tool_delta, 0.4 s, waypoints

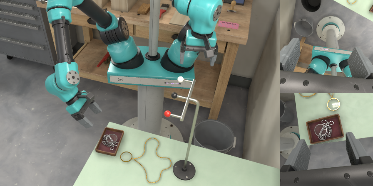R -182 831 741, 60 77 -21, -33 -1 -95, 70. L 204 584 795, 0 100 0, -99 0 10, 94. Camera 988, 0 69 73, 100 -1 0

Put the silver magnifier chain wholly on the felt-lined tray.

done
